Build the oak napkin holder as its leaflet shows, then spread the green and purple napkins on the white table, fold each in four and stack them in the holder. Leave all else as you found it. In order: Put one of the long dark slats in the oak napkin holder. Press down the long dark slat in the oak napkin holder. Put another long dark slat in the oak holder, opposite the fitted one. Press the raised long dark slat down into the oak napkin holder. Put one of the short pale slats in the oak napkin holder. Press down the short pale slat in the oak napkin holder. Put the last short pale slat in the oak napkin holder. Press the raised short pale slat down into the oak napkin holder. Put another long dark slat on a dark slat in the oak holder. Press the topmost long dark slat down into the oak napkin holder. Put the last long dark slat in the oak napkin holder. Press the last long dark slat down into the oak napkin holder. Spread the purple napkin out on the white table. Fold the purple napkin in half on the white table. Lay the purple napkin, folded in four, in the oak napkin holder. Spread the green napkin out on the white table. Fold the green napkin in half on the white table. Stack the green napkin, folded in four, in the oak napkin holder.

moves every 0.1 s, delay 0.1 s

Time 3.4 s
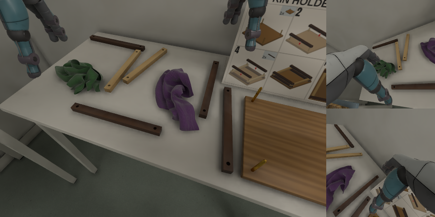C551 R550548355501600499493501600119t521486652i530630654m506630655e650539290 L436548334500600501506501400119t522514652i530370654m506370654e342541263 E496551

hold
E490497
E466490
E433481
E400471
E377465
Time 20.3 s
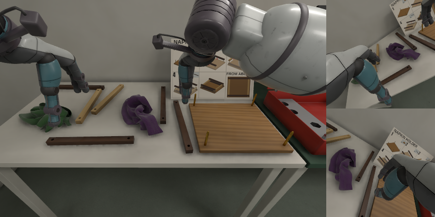C535 R519566365499600500511500599036t522530653i530586655m506587655e625543307 L443553335500600501500501400119t522514652i530370654m506370654e344546271 E500535

R499503504500518499500e488472508
R499502504500518499500e487465507
R500503504500519499500e487464506
R499503505500519500500e484465506
R500504506500519500500e484467505
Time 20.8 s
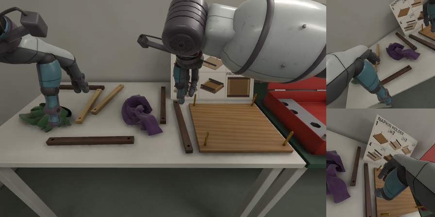C535 R519568367500600500545500589036t522530653i530586655m506587655e618529311 L443553335500600501500501400119t522514652i530370654m506370654e344546271 E500535

R499503505500518500500e483468505
R500503505500518500500e480468504
R499503505499518500500e479466503
R500503505499519500500e478466502
R500503505500519499500e477469502
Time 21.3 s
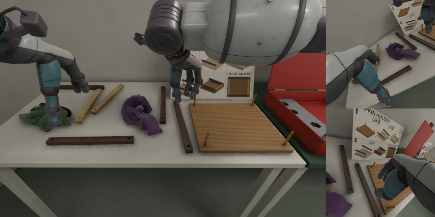C535 R519570370500600500574500568036t522530653i530586655m506587655e609512314 L443553335500600501500501400119t522514652i530370654m506370654e344546271 E500535

R499504505500518499500e475469501
R499503506500518500500e477477502
R500503505500519500500e477480502
R500503505500519500500e479486503
R500503505500518500500e481495505
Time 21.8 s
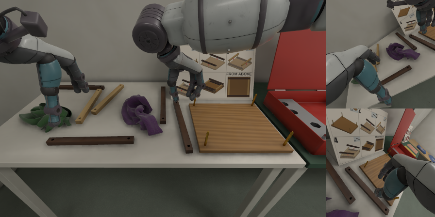C535 R519573373500600500593500537036t522530653i530586655m506587655e596498315 L443553335500600501500501400119t522514652i530370654m506370654e344546271 E500535

R500507506500518500500e481496505
R500520507500516500500e479497506
R501532508500514499500e482508509
R502538507499508499500e490518510
R502535505500503500500e497519508
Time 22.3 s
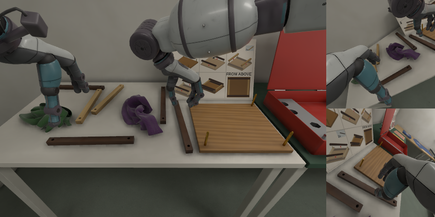C535 R520583376501600500600499508036t522530653i530586655m506587655e586497318 L443553335500600501500501400119t522514652i530370654m506370654e344546271 E500535

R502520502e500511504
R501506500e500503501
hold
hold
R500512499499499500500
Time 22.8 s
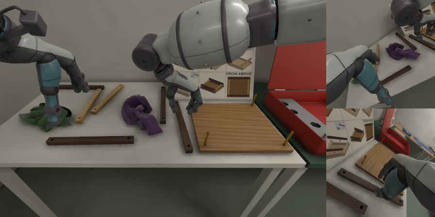C535 R520590377500600500600500507036t522530653i530586655m506587655e585502320 L443552335500600501500501400119t522514652i530370654m506370654e344546271 E500535

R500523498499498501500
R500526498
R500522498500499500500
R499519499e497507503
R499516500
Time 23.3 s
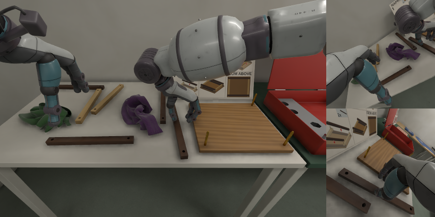C535 R520600376500600499600500509035t521531653i530586655m506587655e585507322 L443553335500600501500501400119t522514652i530370654m506370654e344546271 E500535

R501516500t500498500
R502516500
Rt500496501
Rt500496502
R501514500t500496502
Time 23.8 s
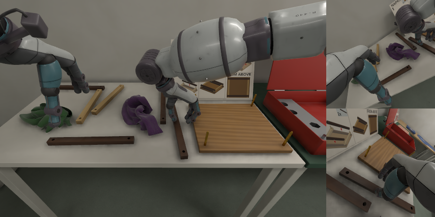C535 R520601377497600500600503509034t521532652i530586655m506587655e586508322 L443553335500600501500501400119t522514652i530370654m506370654e344546272 E500535

R500505500
R500496500500500496500t500495502
R500486500500499495500t500496501
R499478500t500499500
R499483499500500498500t500502499e495489498
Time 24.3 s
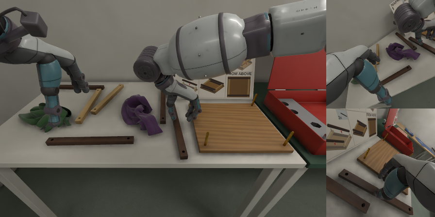C535 R520597376501600499600499510039t521527654i530586655m506587655e585506321 L443553335500600500500500400119t522514652i530370654m506370654e344546271 E500536

hold
Rt500502499
hold
hold
hold
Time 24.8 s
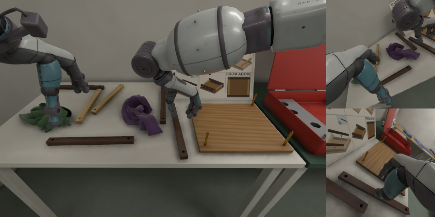C535 R520594376502600499600498510036t522530653i530586655m506587655e584504321 L443553335500600501500501400119t522514652i530370654m506370654e344546271 E500535

R494504492501501501500
R489510485
R489515486501501501500
R492517490
R496518495
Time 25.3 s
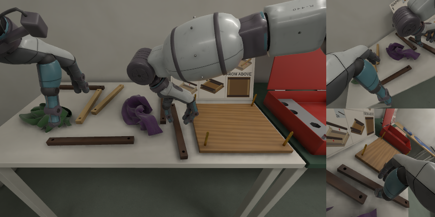C535 R516599371501600501600499508036t522530653i530586655m506587655e583506322 L443553335500600501500501400119t522514652i530370654m506370654e344546271 E500535

R499517498e499506502
R500510500
hold
hold
hold
R500501501t500503500i500497500m500496500
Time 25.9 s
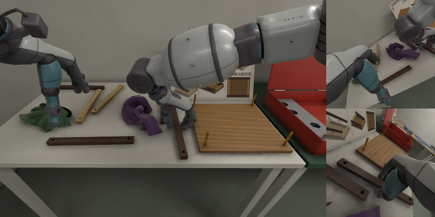C535 R515604370501600501600499508036t522530653i530586655m506587655e582509323 L443553335500600501500501400119t522514652i530370654m506370654e344546271 E500535

Rt500506500i500493500m500492500
R500501501t500509500i500490500m500494500
Rt500504500i500495500m500494500
Rt500503500i500496500m500495500
Rt500504499i500496499m500497499
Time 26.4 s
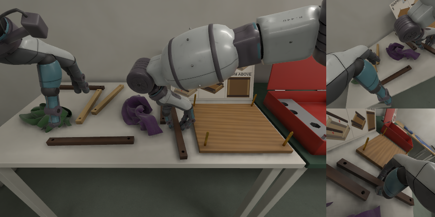C535 R515605371501600501600499508022t522536653i530578655m506579655e582509323 L443553335500600501500501400119t522514652i530370654m506370654e344546271 E500535

R500501499t502518495i500487496m500494497
R500499499t503531488i499480492m500491495
R500490499t503533487i499479491m500490495
R500479499t503533487i499477491m501489495
R500465500t504533487e504481493
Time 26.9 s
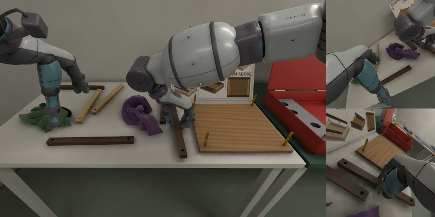C535 R515602370501600501600499508017t522539652i529577654m505577654e582508323 L443553335500600501500501400119t522514652i530370654m506370654e344546271 E500535

R501456500500499500500e506475490
R505453503500496500500t503531488i500478492m500489496e509474488
R510457506500492500500t503529489i500479492m500490496e514477487
R517473510500488500500t503527491i501480493e519485488
R521489513500484500500t503526491i501481493m501491497e523493489
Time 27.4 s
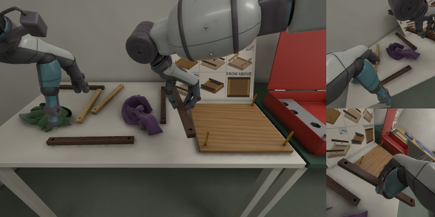C535 R518579372500600501599500517018t522539652i529577654m506577654e587496317 L443553335500600501500501400119t522514652i530370654m506370654e344546271 E500535

R524498515500483499500t502525492i500482494e526497489
R524499515500483499500t502524492i499483494m500492497
R523498515500482500500t502523493
R523499514501482500500t502522493i500484495
R524499514501482500500t502521493i500485495
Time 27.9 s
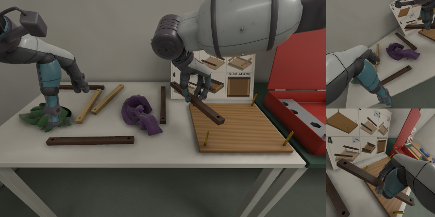C535 R532578381501600501586499551018t521538653i530576654m506577654e604495310 L443553335500600501500501400119t522514652i530370654m506370654e344546271 E500535

R524500514501482500500m501493497
R524499515501483500500
R524499515501483500500e532517487
R524499515500482500500e533519486
R524500514500482500500e531515484
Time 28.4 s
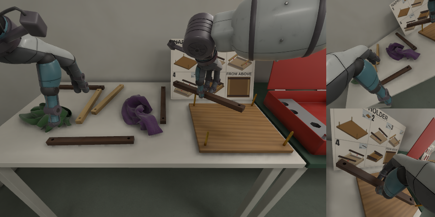C535 R544577388501600501567498574018t522538653i530576655m506577654e617499304 L443553335500600501500501400119t522514652i530370654m506370654e344546271 E500535

R524498514501483500500e527509483
R523499514501483500500e526508482
R523499515501482500500e524509483
R524499515501482501500e523510483
R524499515500483501500
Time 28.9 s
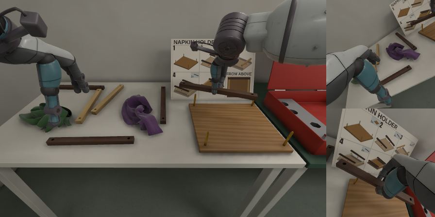C535 R556577396502600502539498592018t522538653i530576655m506577654e631505296 L443553335500600501500501400119t522514652i530370654m506370654e344546271 E500535

R524499514500483500500
R523499514501483500500
R522500514501484501500t502522493i499484494m500492497
R517503511500487501500e510508492
R512505507500491500500e506505495
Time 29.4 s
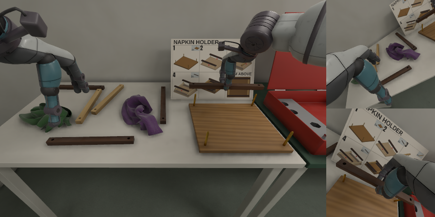C535 R569577403501600502508498600018t521538653i530576654m506577654e640511288 L442553335500600501500501400119t522514652i530370654m506370654e344546271 E500535

R505504504e503504498
R501502501e502501498
hold
hold
R500507497
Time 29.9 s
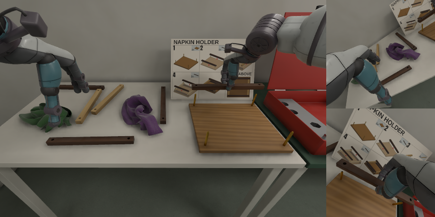C535 R571578405501600502503498600018t521538653i530576654m506577654e642512287 L443553335500600501500501400119t522514652i530370654m506370654e344546271 E500535

R500515495
R500517496
R500513499
R499511500
R499512499e500503501
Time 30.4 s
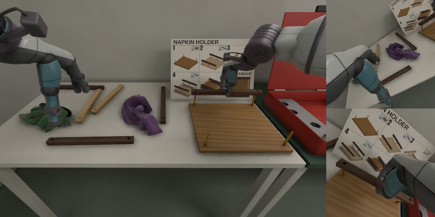C535 R571585403501600502503498600018t521538653i530576654m506577654e643515287 L443553335500600501500501400119t522514652i530370654m506370654e344546271 E500535

R500512500e500503501
R500510500e500503501
R499506500e499500501
Rt504523493
Rt504524492
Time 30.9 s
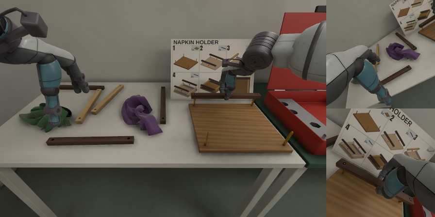C535 R571589403501600502503498600018t521538653i530576654m506577654e643516288 L443553335500600501500501400119t522514652i530370654m506370654e344546271 E500535

hold
Rt503518495i500488496m500494498
Rt501506499i500496499m500498500
R500502500t500499500i500501500m500501500
R500496500
R499488500500499500500i500501500
R499484500500494500500t500500499i500501500m500501500
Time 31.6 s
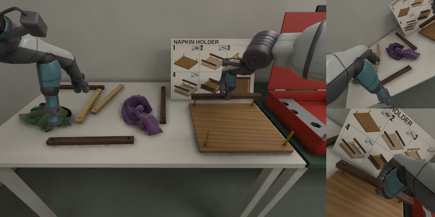C535 R571588403501600502503498600022t521536653i530578655m506579655e643515287 L443553335500600500500500400119t522514652i530370654m506370654e344546271 E500535

R500486500500489500500t500498500i500503500m500503500
R501492500500485500500t500493500i500507500m500507500
R501498501500483500500t500490501i500510500m500510500
R501500501499482500500t501488501i500512500m500512500e504503496
R501500501499481500500t501488500i500512500m500512500
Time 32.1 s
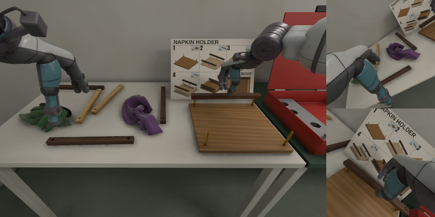C535 R571583403501600502478498598037t521529653i530586655m506587655e645516285 L443553335500600501500501400119t522514652i530370654m506370654e344546271 E500535

R500499500500481500500t501488500i500512500m500511500
R501500500500481500500t500488500i500512500m500511500
R501500500499481500500t500488500i500512500m500511500
R501500501499481501500t500489500i500511500m500511500
R500500501499482500500t500489500i500511500m500511500e497508505
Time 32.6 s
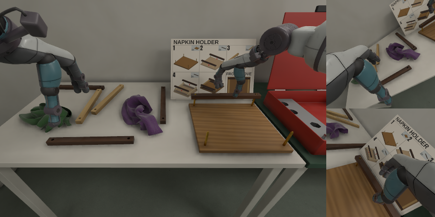C535 R571583404501600501445499584073t521511653i530605655m506604655e646520285 L443553335500600501500501400119t522514652i530370654m506370654e344546271 E500535

R500500501500482500500t500489500i500511500m500511500
R500499500500481500500t500488500i500511500m500512500
R501500500499481500500t500488500i500511500m500512500
R501500501499481500500t500491499i500506500m500510499
R500500501499481500500i500505500m500506500e490507512
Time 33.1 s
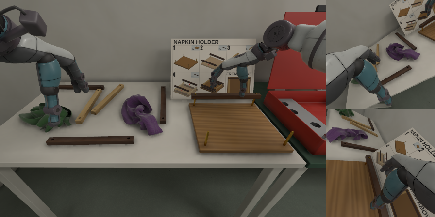C535 R571582404500600501419499559110t521493653i530623655m506623655e644526289 L443553335500600501500501400119t522514652i530370654m506370654e344546271 E500535

R500500500499481500500
R500500500500482499500
R500500501500482499500
R500500501499482499500e485501514
R500500501499483500500
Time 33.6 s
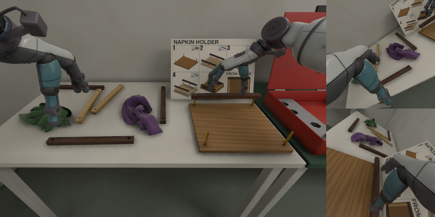C535 R571582404500600501404500527116t521490652i530626655m506627655e638530296 L443553335500600501500501400119t522514652i530370654m506370654e344546271 E500535

R500500500499484500500
R500504500499488499500
R500507501500493499500
R500510500
R500513499
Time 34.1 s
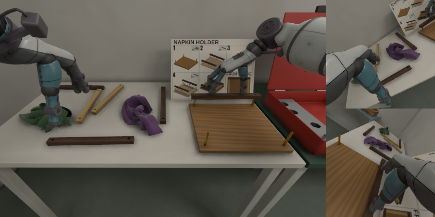C535 R571585404500600500400500505116t521490652i530626655m506627655e632532301 L443553335500600501500501400119t522514652i530370654m506370654e344546271 E500535

R500514500
R500516501e500503500
R501519501
R503524501t501503502
R503524501
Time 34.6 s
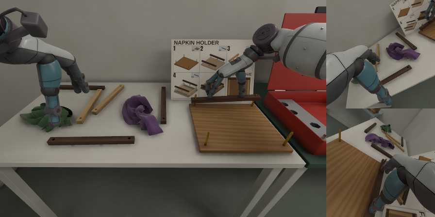C535 R571590404503600500400503506119t521487652i530626655m506627655e632533303 L443553335500600501500501400119t522514652i530370654m506370654e345546272 E500535

R502521501t501504501
R502520500
R501520500
R502521500
R501524500
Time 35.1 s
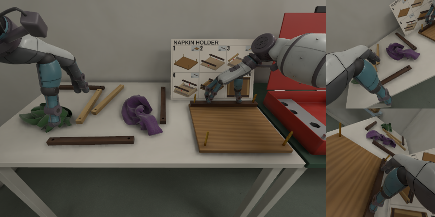C535 R571597405500600501400500506116t521490652i530627654m506627655e632538303 L443553335500600501500501400119t522514652i530370654m506370654e344546272 E500535

R501523501499500499500t501502501
hold
Rt504503501
R501523501t503504501i501499500
hold
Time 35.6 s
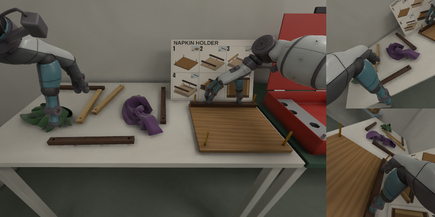C535 R571597405499600501400499506118t521488652i529627654m506627655e632539303 L443553335500600501500501400119t522514652i530370654m506370654e344546272 E500535

R501525501t502506502e500504500
R501527501i501498501
R501528501t502507502
R501530501i501497501
Rt503507502
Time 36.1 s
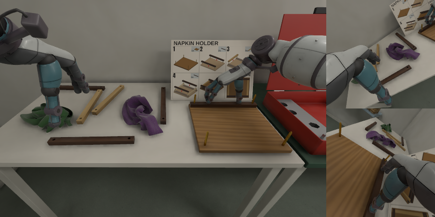C535 R571597405499600501400499506118t521488652i529627655m506627655e632538304 L443553335500600501500501400119t522514652i530370654m506370654e344546272 E500535

Rt503508503i502498501
Ri502497501
Rt503509503
R501526501t503506502i502500500m500502500
R501507501
